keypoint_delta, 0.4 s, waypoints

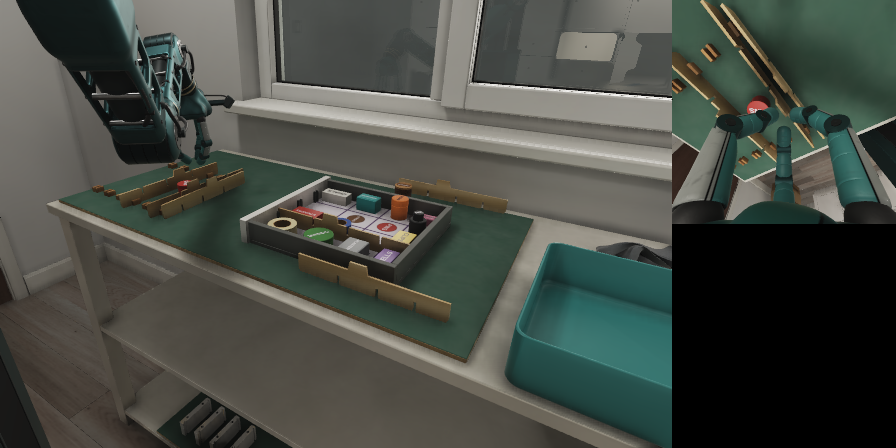R -326 291 957, 0 100 0, -10 0 -99, 17, tips 0 -16 153, 15 8 153, -14 8 152. Base. Camera 407, 0 43 90, 100 -1 0

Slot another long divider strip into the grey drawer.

R486499499497499496502499504t500501500i500500500m500499500 B500500500
